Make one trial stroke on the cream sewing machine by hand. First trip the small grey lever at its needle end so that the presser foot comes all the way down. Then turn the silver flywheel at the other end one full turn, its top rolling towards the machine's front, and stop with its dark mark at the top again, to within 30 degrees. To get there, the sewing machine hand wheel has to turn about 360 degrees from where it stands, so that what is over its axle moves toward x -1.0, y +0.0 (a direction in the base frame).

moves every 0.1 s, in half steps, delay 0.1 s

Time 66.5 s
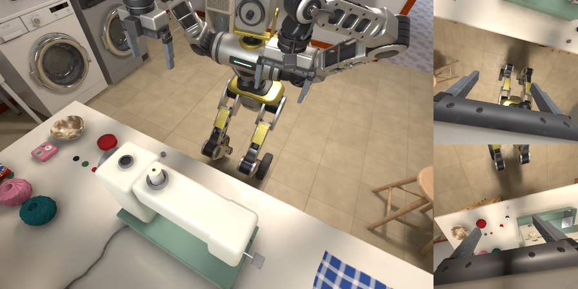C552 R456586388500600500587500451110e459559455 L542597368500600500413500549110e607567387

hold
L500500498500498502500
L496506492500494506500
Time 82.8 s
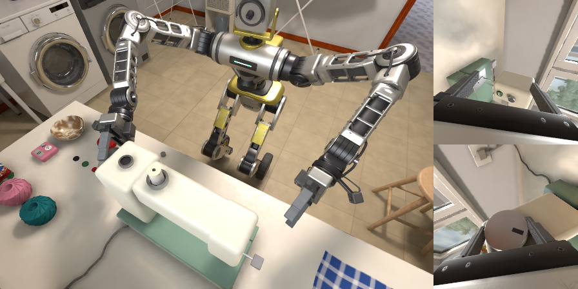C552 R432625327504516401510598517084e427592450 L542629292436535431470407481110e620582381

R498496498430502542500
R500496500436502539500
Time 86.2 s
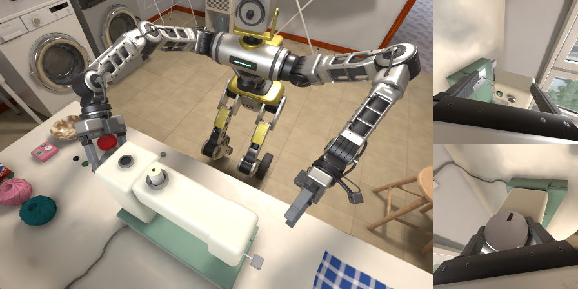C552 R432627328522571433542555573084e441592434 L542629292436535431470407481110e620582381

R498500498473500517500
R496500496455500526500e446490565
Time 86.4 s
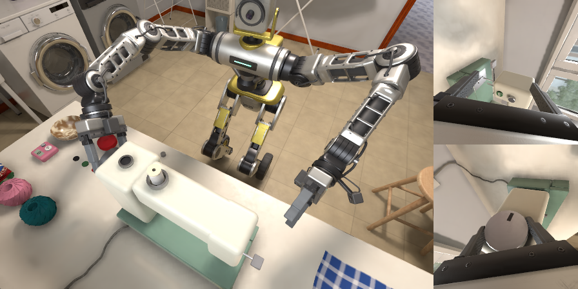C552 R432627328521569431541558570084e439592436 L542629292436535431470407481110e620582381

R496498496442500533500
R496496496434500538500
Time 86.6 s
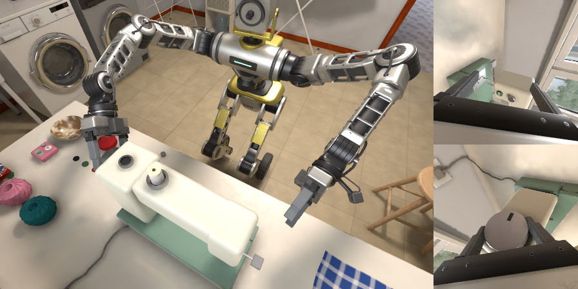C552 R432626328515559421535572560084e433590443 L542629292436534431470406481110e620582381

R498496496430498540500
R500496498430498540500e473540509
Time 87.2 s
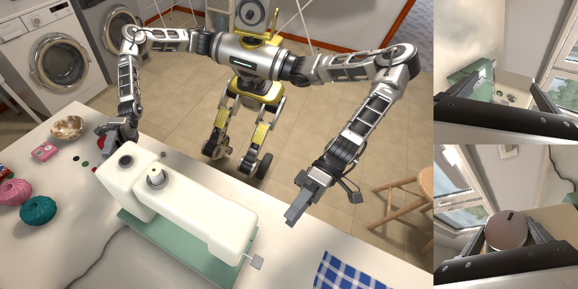C552 R432624327504489401493599488084e422606449 L542629292436535431470407481110e620582381

R500498500450502529500
R500500500469502518500
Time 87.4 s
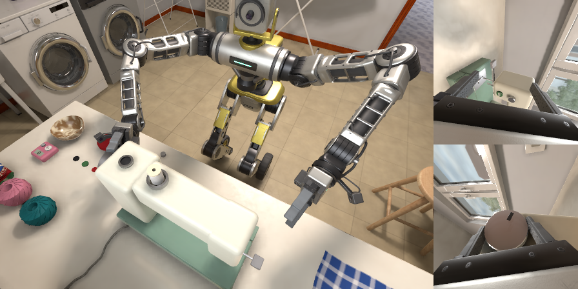C552 R432624327507466406480591465084e423615446 L542629292436535431470407481110e620582381

hold
hold
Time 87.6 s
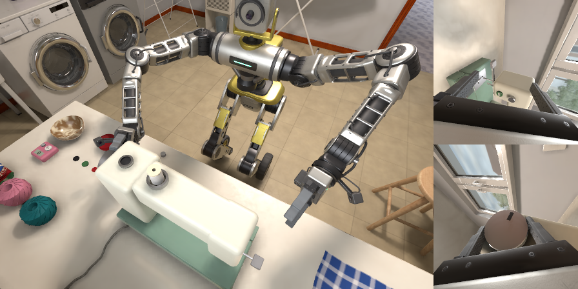C552 R432623328510454412473584453084e424620442 L542629292436535431470407481110e620582381

hold
hold
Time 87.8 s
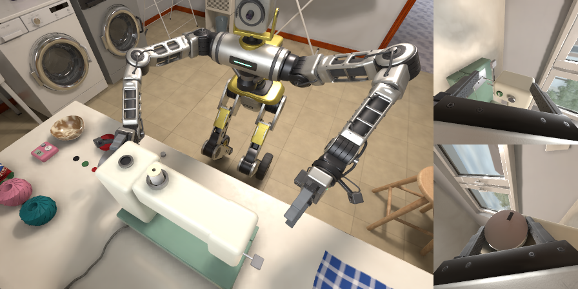C552 R432623328510454412473584453084e425620442 L542629292436535431470407481110e620582381

R500502500500500500526
hold
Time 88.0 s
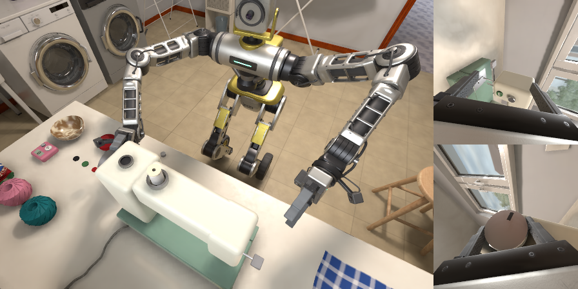C552 R432623328510454412473584453084e425620442 L542629292436535431470407481110e620582381

hold
hold
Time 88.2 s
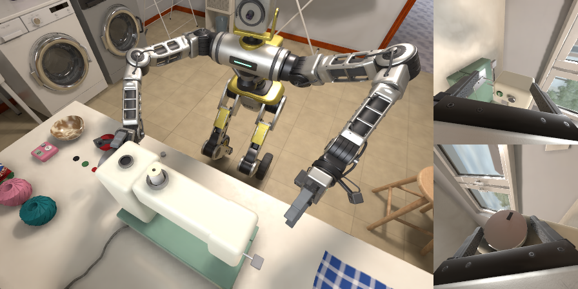C552 R432624328511454412473584453110e425620442 L542629292436535431470407481110e620582381

R498500498504502498500
R498500498517502491500
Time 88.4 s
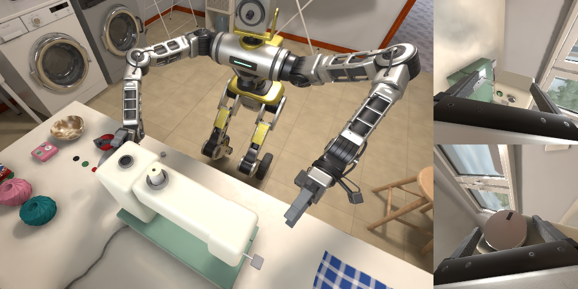C552 R432624328511454412473584453110e425620442 L542629292436535431470407481110e620582381

R498500498533500480500
R498502498552500469500e484438535
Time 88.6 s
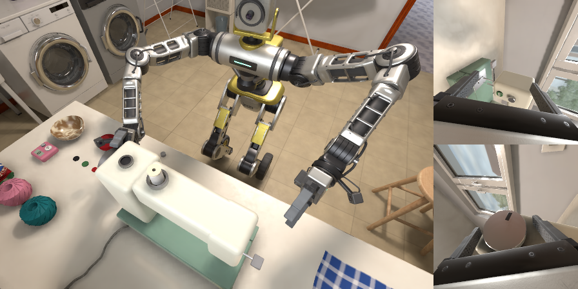C552 R432624327508458410475587458110e424619444 L542629292436535431470407481110e620582381

R498506498566500464500
R502508500570500460500e509406525
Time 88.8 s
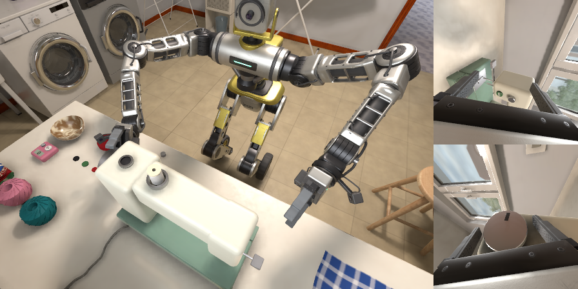C552 R431624327505475403485596474110e422613447 L542629292436535431470407481110e620582381

R502510502570498458500e530396508
R502508500572498458500
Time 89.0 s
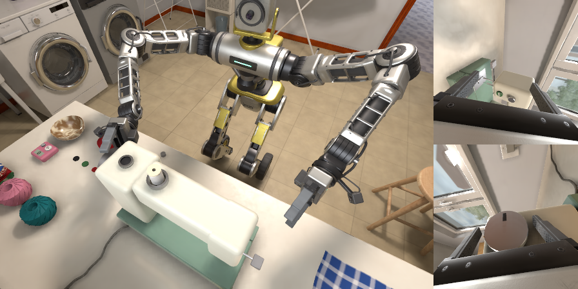C552 R431625327503500400500600500110e422603450 L542629292436535431470407481110e620582381

R500506502572500460500
R502508504570500460500
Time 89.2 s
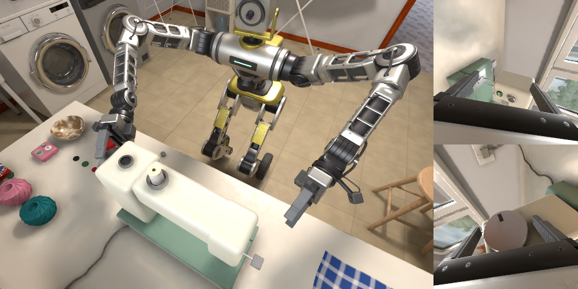C552 R431626327506526404515595526110e427593450 L542629292436535431470407481110e620582381

R502506504566500462500
R504504504556500469500
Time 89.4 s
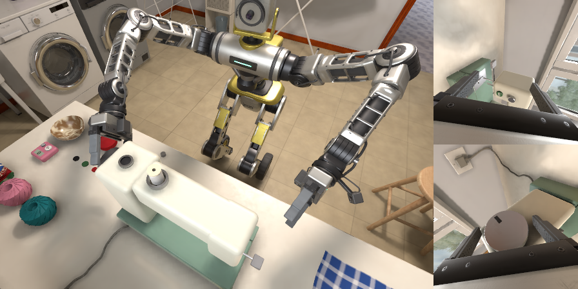C552 R432626327511548413529582549110e432588446 L542629292436535431470407481110e620582381

R506504504543500476500e537532440
R502504504525500485500
